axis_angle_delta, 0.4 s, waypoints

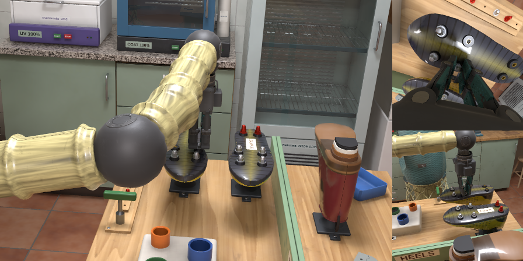R 679 208 179, 1 1 -100, -7 100 1, 17. Camera 685 -1071 763, -1 92 -40, 100 3 5

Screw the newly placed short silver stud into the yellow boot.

position: 0.0 0.0 -0.1; rotation: -0.01 0.00 1.00 40.9; gripper: 0.7
